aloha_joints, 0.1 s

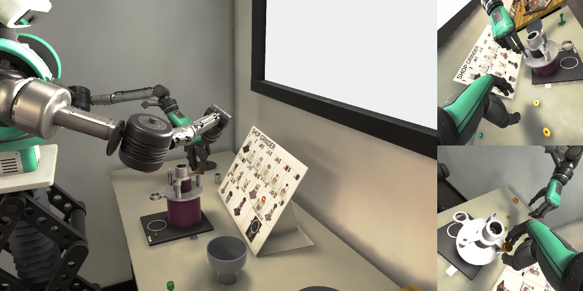R joints 66 25 -76 74 99 -66 -62, 480 -1 194, 0 -1 -100, -19 98 -1, 26, tips 15 26 124, 23 67 125, 6 66 125, -10 40 66, -21 39 59. L joints 31 49 -33 97 78 -67 -37, 483 210 201, -1 -1 -100, -50 87 0, 47, tips 15 -15 124, 24 -78 125, 6 -78 125, -10 -40 66, -21 -39 60. Torso joints 369. Base. Camera 172 -972 651, 34 87 -35, 93 -37 -2
[0.550, 0.864, -0.578, 1.685, 1.363, -1.163, -0.642, 0.49, 0.015, -0.015, 0.124, 0.024, -0.078, 0.125, 0.006, -0.078, 0.125, -0.010, -0.040, 0.066, -0.021, -0.039, 0.060, 1.160, 0.437, -1.332, 1.291, 1.736, -1.157, -1.084, 0.27, 0.015, 0.026, 0.124, 0.023, 0.067, 0.125, 0.006, 0.066, 0.125, -0.010, 0.040, 0.066, -0.021, 0.039, 0.059, 0.369, 0.000, 0.000, 0.000]

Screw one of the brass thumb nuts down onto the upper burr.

[0.550, 0.863, -0.578, 1.684, 1.364, -1.163, -0.643, 0.50, 0.015, -0.015, 0.124, 0.024, -0.077, 0.125, 0.006, -0.078, 0.125, -0.010, -0.040, 0.066, -0.021, -0.039, 0.060, 1.204, 0.262, -1.321, 1.008, 1.818, -1.440, -1.540, 0.28, 0.016, 0.026, 0.124, 0.023, 0.068, 0.125, 0.007, 0.067, 0.125, -0.010, 0.040, 0.066, -0.021, 0.039, 0.060, 0.369, 0.000, 0.000, 0.000]
